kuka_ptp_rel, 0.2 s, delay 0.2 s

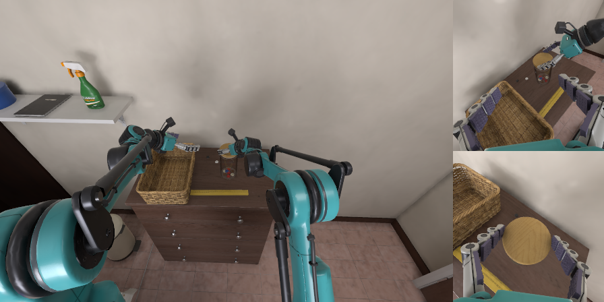R joints -10 44 125 19 44 153, 807 18 199, 66 35 -66, 47 -88 0, 98. L joints 15 19 117 47 59 115, 688 193 341, 66 -47 -59, -58 -81 0, 116. Torso joints 309. Camera 59 4 872, 73 3 -68, 4 -100 0

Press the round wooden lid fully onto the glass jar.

R: PTP_REL {A1 0.01, A2 0.45, A3 0.53, A4 0.01, A5 0.00, A6 -0.02}
R: GRIP(84.3)
